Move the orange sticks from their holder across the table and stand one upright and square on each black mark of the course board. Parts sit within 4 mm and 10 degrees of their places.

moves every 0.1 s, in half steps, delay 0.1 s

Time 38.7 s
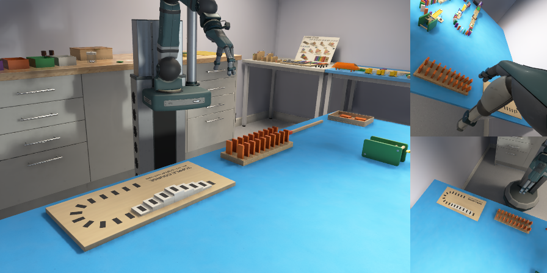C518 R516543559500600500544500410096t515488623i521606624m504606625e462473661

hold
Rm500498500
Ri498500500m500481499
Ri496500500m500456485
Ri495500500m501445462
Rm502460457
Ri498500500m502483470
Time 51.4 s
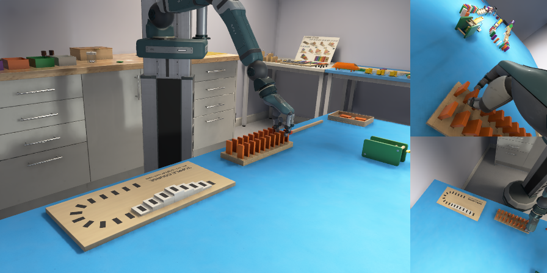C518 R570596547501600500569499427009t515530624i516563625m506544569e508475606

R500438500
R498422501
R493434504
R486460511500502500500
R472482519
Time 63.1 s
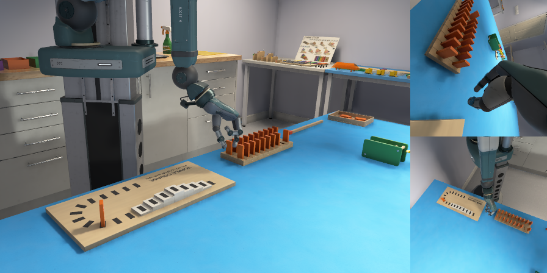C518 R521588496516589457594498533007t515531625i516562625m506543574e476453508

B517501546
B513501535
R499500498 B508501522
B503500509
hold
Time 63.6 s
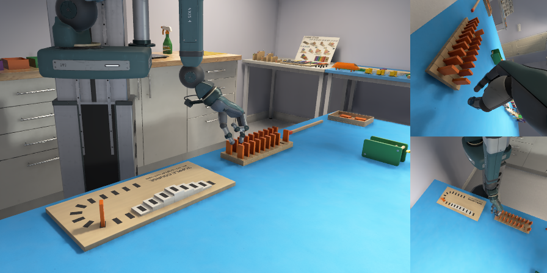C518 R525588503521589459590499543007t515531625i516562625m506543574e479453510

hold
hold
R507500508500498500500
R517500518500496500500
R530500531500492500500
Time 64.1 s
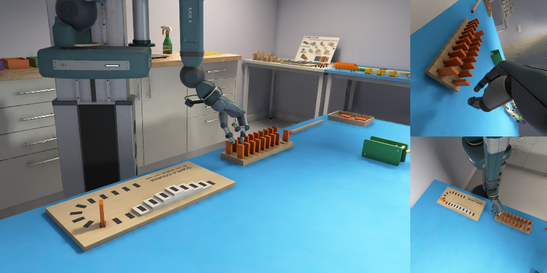C518 R528588505522589460589499545007t515531625i516562625m506543574e479453511

R544500543500490500500
R559500560500486500500
R569500573500484500500
R574498577500484500500
R577498578502484499500
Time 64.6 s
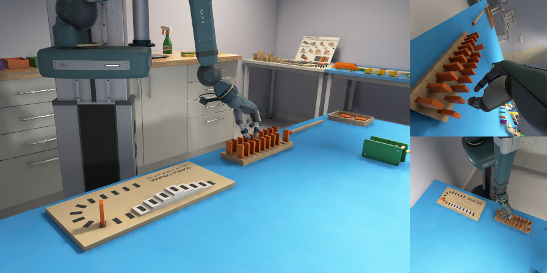C518 R543588520526589462583499555007t515531625i516562625m506543574e481456520

R575498579502486499500
R573498580502486499500
R573498580502486499500
R575500579500488500500
R570500575502490499500
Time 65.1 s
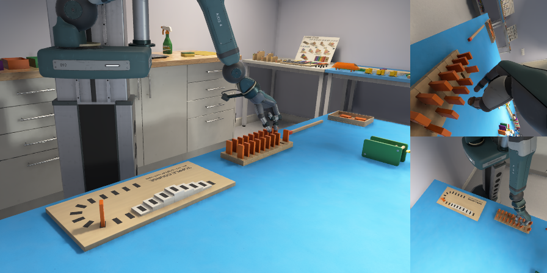C518 R565588542531589466575499566007t515531625i516562625m506543574e484463530

R564498569501490497500
R552498555501492497500
R536498541500494500500
R519498524
hold
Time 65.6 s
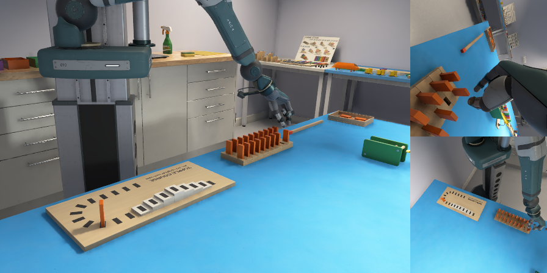C518 R575588553532589468572499569007t515531625i516562625m506543574e486471535

hold
hold
R498516501
R500530500
R499534498
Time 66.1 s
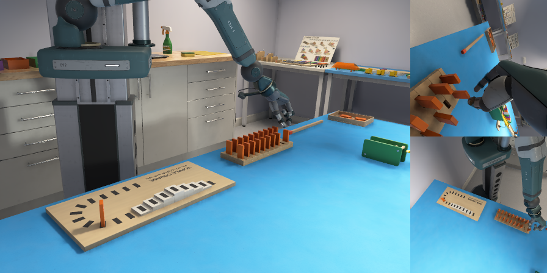C518 R575591553533589468572499569007t515531625i516562625m506543574e487473535

R499526498
R500518500
R498512501
hold
R500500500
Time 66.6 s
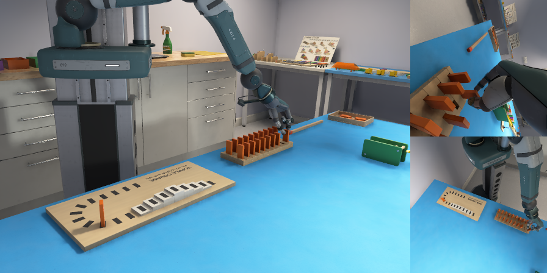C518 R575596553533589468572499569007t515531625i516562625m506543574e488477535

Rt500506500i500495500
hold
Rt500506500i500495500
Rt500505500i501494500
Rt500503500i501496500
Rt501504498i501496498m500500499
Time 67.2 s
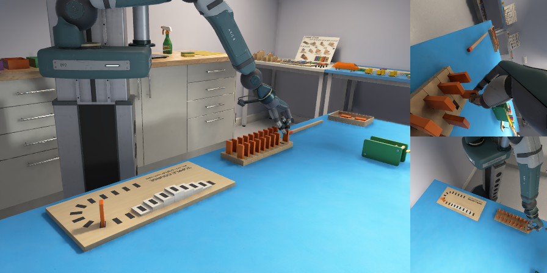C518 R575596553533589468572499569000t515536625i516556626m506543574e488477535

Rm500500497
hold
Rt500504499m500500497
Rm500500497
hold
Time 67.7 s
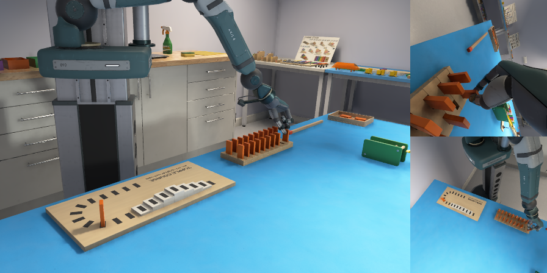C518 R575596553533589468572499569000t515537624i516556625m507544570e488477535

R500496500
R500484500
R498468501
R498442501
R499422498
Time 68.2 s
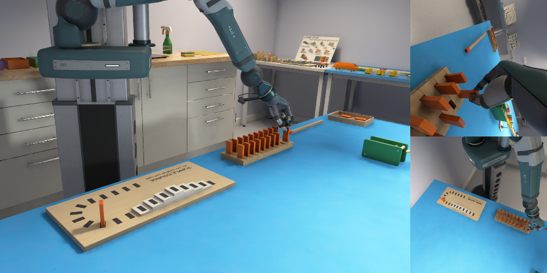C518 R575591553533589468572499569000t515537624i516557625m507544569e486472535

R492432491
R483458482500502500500
R471482471500504500500
R459494459500506500500
R444500445500508500500
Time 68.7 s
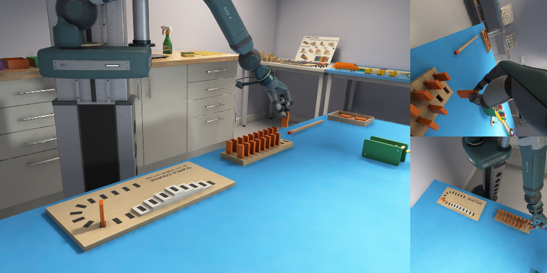C518 R569579548532589467574498568000t515537624i516557625m507544569e482460532

R435500434500510500500
R430500430500510500500
R429500428500512500500
R429502428498512501500
R431502427498512501500
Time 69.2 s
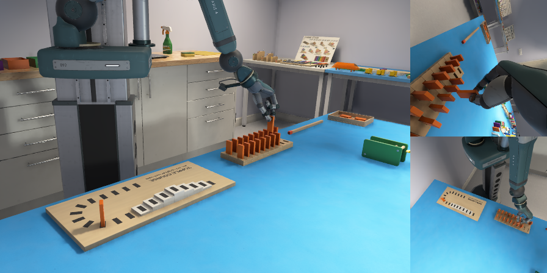C518 R551579530530589464580497560000t515537624i516557625m507544569e478451525

R431500427499514503500
R431500427501514502500
R429500428500516500500
R428500426500516500500
R430500425498516501500
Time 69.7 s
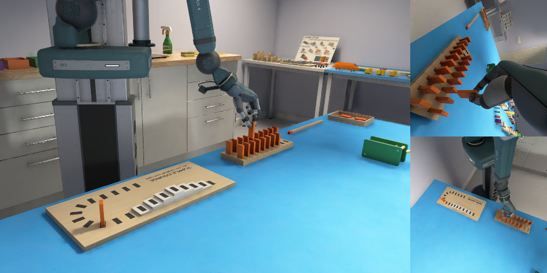C518 R534579513525589462586497550000t515537624i516557625m507544569e475446515

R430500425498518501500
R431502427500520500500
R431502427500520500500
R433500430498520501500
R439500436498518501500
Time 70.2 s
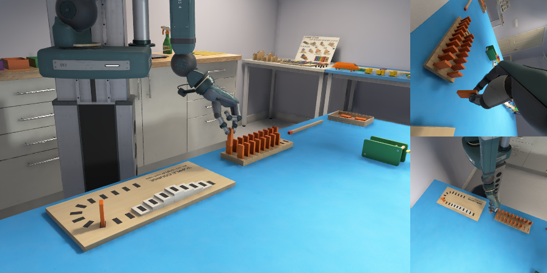C518 R514579493517589458594498533000t515537624i516557625m507544569e472443504

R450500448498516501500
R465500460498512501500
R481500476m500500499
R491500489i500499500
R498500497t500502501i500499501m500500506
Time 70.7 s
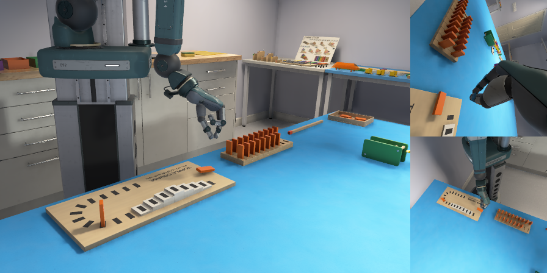C518 R507579485514589456597498526000t516540624i517554624m507544568e470443498

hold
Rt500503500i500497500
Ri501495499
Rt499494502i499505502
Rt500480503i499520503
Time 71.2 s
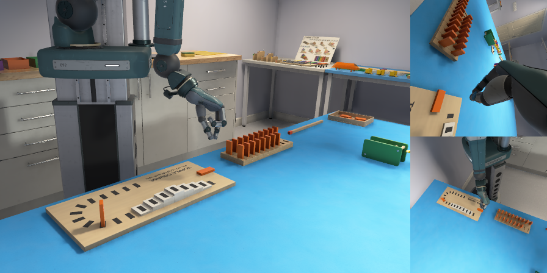C518 R506579485513589456597498525000t515541625i517553626m507544574e470443498

Rt500460501i498542501
Rt500456497i499541497
Rt500468495i500530496
Rt500483496i500518496
hold
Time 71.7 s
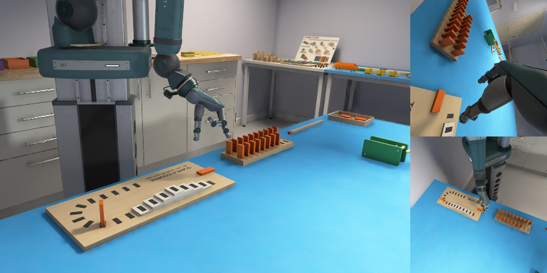C518 R506579485513589456597498526066t515491624i515600626m507544575e470443498

Ri500506498
hold
hold
R502502492500502500500t500509501i500486501
R506506483499504498500t500511501i500483499
R508512467497506499500t500513500i500486495
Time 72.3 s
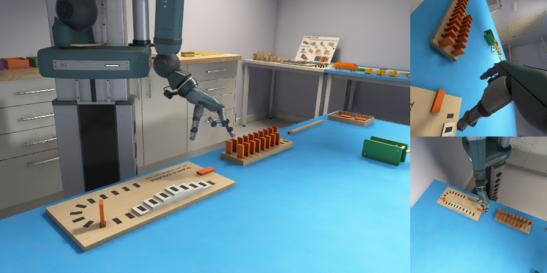C518 R507580483513588455597498524057t515496624i515592625m507544575e470444497

R514516452496508498500t500511496i501486483
R519520438495510499500t500512489i501489485
R522524427495510499500t500512484i501490490
R522524424493510497500t501510486i500497497
R519522430493510497500t501510492i501495499
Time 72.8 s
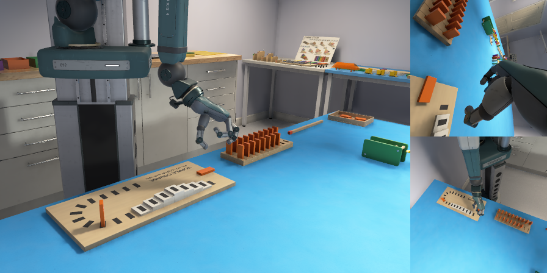C518 R512585467511586451599497516029t516515609i516575608m507544575e472451488

R516516444495508499500t499501500i500498499m500500499
R510512459t500503500i500498500m499500500
R505506476497502499500t500501499i500499500m500500499
Ri500498500m500500497
Rt500500499i500499500m501500500
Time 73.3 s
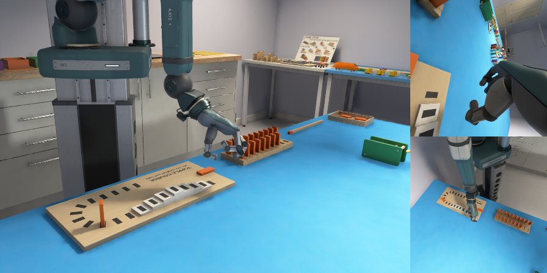C518 R515588458509585448599497512023t516520606i517572607m506544573e473455483

R500500500t500501500i500498500m500500499
Rt501500500i500499500m500500502
Rt500502500i500498500m500500499 B500500495
Ri500501500m500500501 B500500485
Rt500501500 B500500473
R499498498 B500500462
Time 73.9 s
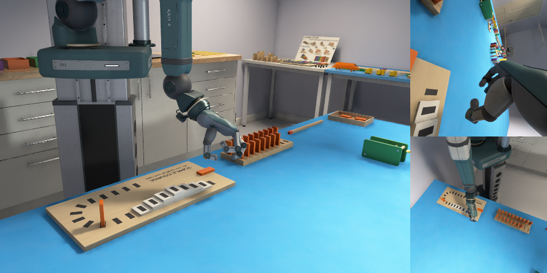C518 R512588454507585447600497509020t516522606i517571607m507544574e471455480

B500500453
R499500498 B500500444
B500500437
B500500430
B500500425
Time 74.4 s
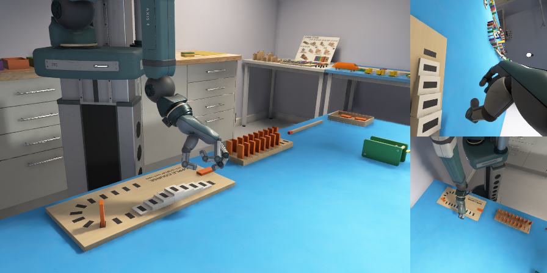C518 R493588433496585447599497487020t517522606i517571607m507544574e459455468

R497500499 B500500421
B500500419
B500500418
B500500419
B500500421
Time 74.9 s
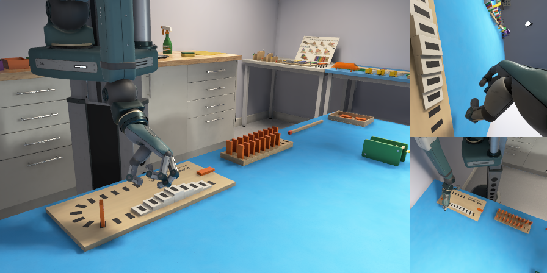C518 R464588413482585450592497462020t517522606i517571607m507544574e437455455

B500500425
R500498500 B500500431
B500500438
B500500445
R500500500 B500500454
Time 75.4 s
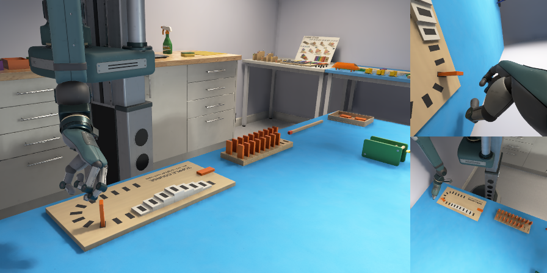C518 R429588402469585457578497438020t517522606i517571607m507544574e418455449

B500500464
B500500475
R501500502 B500500486
R503500501 B498500496
B493500500
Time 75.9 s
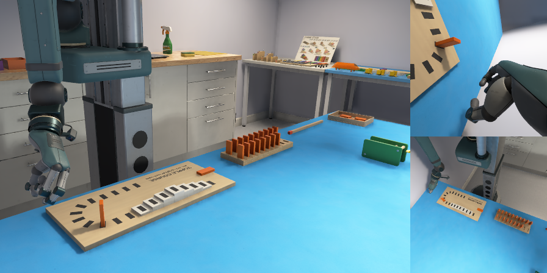C518 R419588400466585459573497432020t517522606i517571607m507544574e411455449

B485500501
B477500501
B468500501
B460500500
B453500500
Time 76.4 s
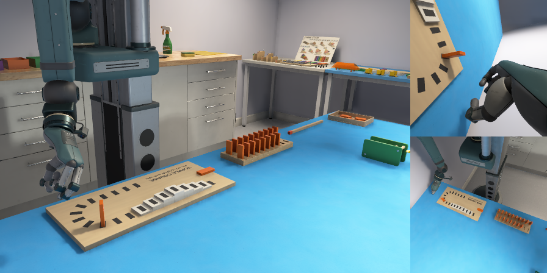C518 R429588410466585459573497432020t517522606i517571607m507544574e421455459

B447500500
B441500500
B437500500
B433500500
B430500500
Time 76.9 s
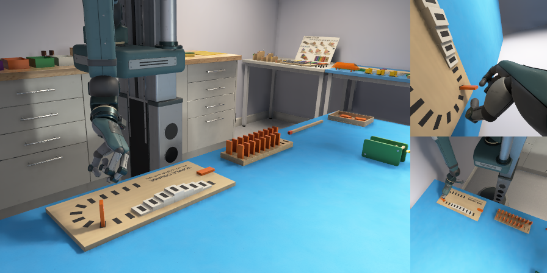C518 R448588430466585459573497432020t517522606i517571607m507544574e443455481

B428500500
B427500500
B427500500
B429500500
B431500500
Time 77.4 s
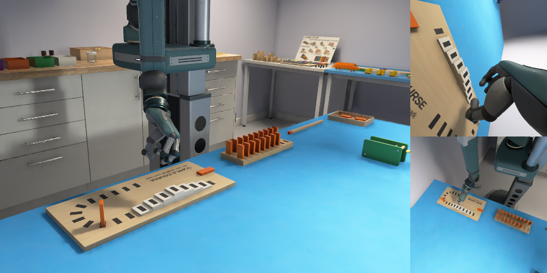C518 R475588457466585459573497432020t517522606i517571607m507544574e470455508

B434500500
B439500500
B444500500
B450500500
B457500500
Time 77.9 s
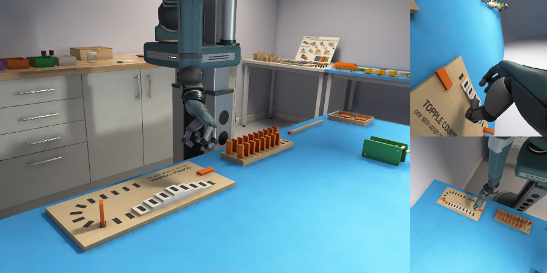C518 R499588482466585459573497432020t517522606i517571607m507544574e491455531

B464500500
B472500500
B481500500
B489500500
hold
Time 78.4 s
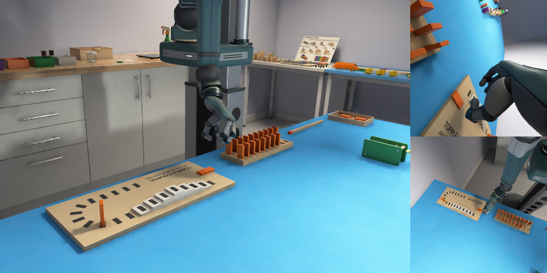C518 R509588492466585459573497432020t517522606i517571607m507544574e501455540

hold
hold
hold
hold
R497500495
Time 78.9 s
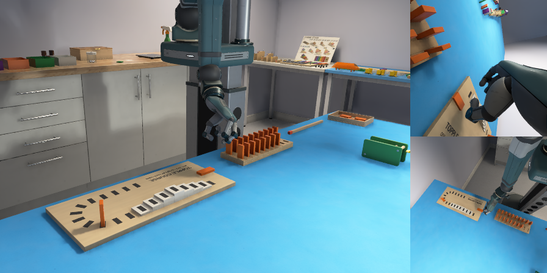C518 R509588492466585459573497432020t517522606i517571607m507544574e501455540

R490500487500502500500
R485500479500504500500
R481500472500506500500
R480500470500506500500
R483502475
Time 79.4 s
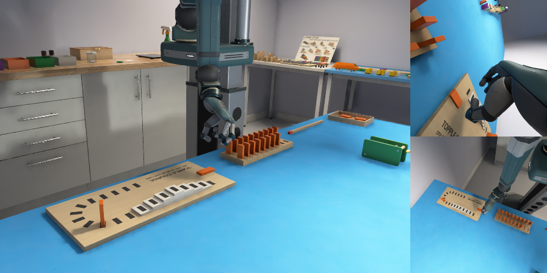C518 R506588487465585460571497430020t517522606i517571607m507544574e498455539

R489516486498502501500
R495534496
R500546500
R500552500
R500554500
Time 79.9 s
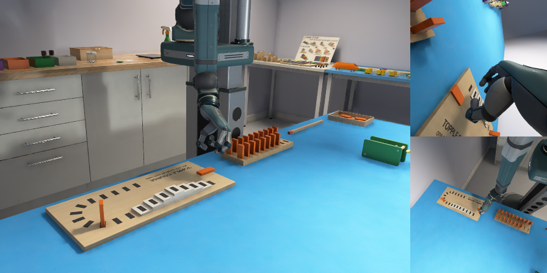C518 R504596484464584460570497429020t517522606i517571607m507544574e498464535

R499554503
R501544502
R500532500
R501520502
R500510500
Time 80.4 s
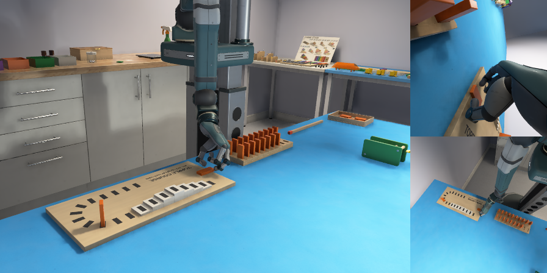C518 R504607484464584460570497429020t517522606i517571607m507544574e499474532

hold
R500502500t501505500i500495500
hold
hold
Ri500495500
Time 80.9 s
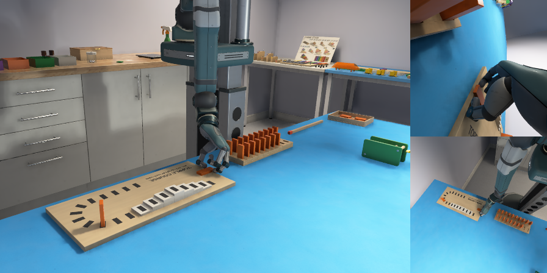C518 R504608484464584460570497429015t516525606i517567607m507544574e499474532

hold
Rt501502500i500495500
Rt501503500i500495500
Rt501504500
Rt501500500i500499500
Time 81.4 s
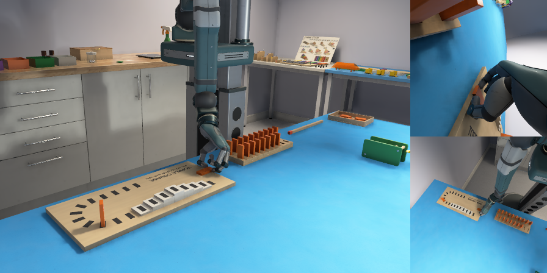C518 R504608484464584460570496429010t517528606i518562607m507544572e499474532

Rt501501499i501498499m500500497
hold
Rt501503500i501497499m500500497
Ri500497499m500500497
hold
Rm500500497
hold
R500498500
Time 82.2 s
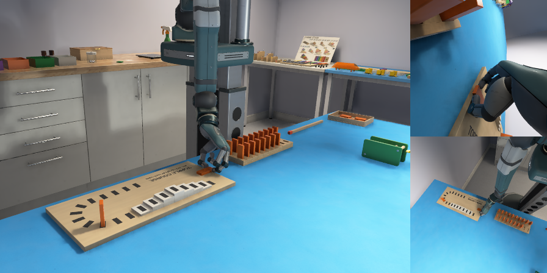C518 R504608484464584460570496429009t517530606i518563608m507544567e499474532

R500492500
R500484500t500500499
R500474500
R500454500
R500436500m500500501
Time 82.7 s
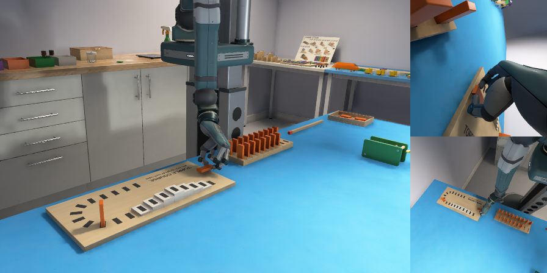C518 R504603484464584460570496429009t517529606i518562608m507544567e498469533

R498426501
R497426499
R497442499503504498500
R499462498506506494500
R498482497508510490500
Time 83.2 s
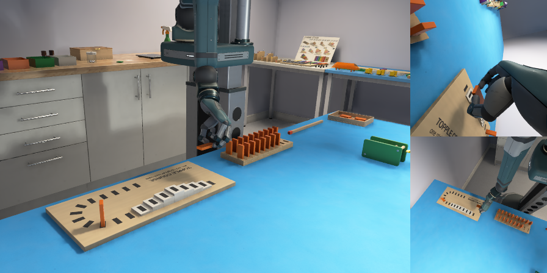C518 R504586484465586462569496427009t517529606i518562608m507544568e497453540

R498494497512514488500
R498498497513520483500
R497496495514524480500
R497496495514526480500
R498498497514526480500
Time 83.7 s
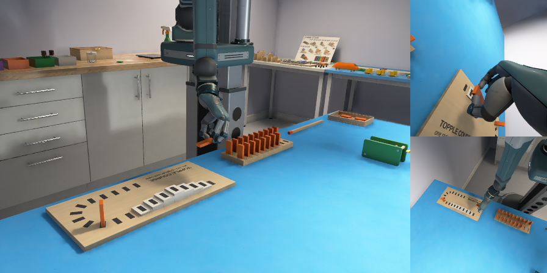C518 R504585484472593477556496417009t517529606i518562608m507544568e495451542

R496498498513528478500
R495498496510530478500
R495498496508530479500
R496500498507528480500
R497500499507528480500
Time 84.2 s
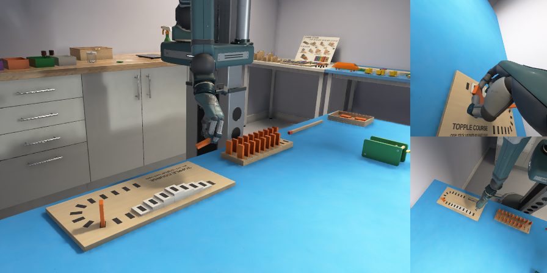C518 R503585483489599493529497404009t517529606i518562608m507544568e494450542

R496500500506530478500
R495498499504530479500
R495500499501530478500
R496500500501530478500
R494500501501530478500
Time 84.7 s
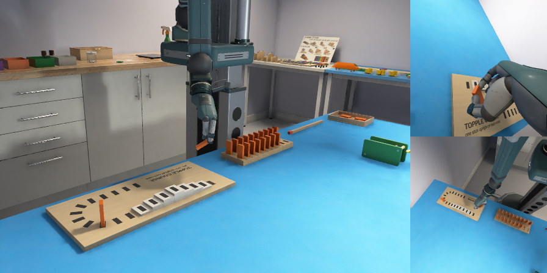C518 R503585483506600497504497400009t517529606i518562608m507544568e492450542

R494500501498528478500
R495500503497528479500
R497502502496528477500
R497502502496528477500
R495502503493528476500
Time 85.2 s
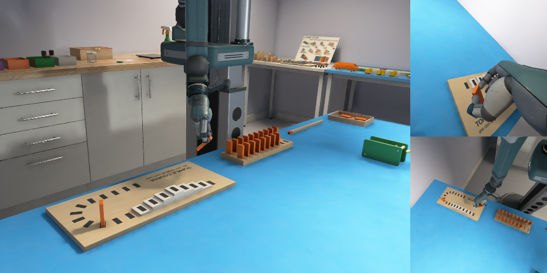C518 R503585483525597491477497403009t517529606i518562608m507544568e491451541

R495502503493528476500
R495502503490526476500
R495502503487526475500
R496502505487524475500
R496502505486522476500
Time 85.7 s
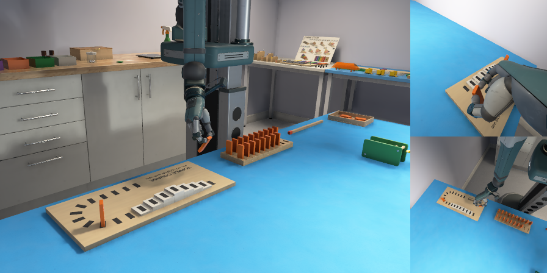C518 R502585484542588476454498411009t517529606i518562608m507544568e490455539

R496504505483522475500
R497506507482520474500
R499504505482518474500
R498504504480518475500
R498506504478514476500
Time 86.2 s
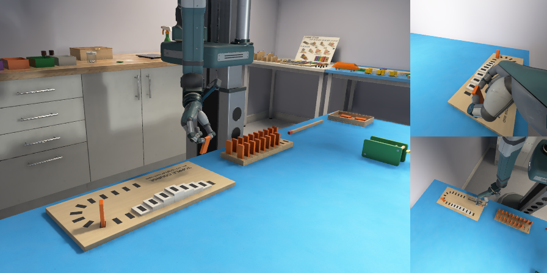C518 R502585484554571455438498422009t517529606i518562608m507544568e490464534

R498506504480512477500
R499504503484510481500
R499502503487506487500
hold
hold
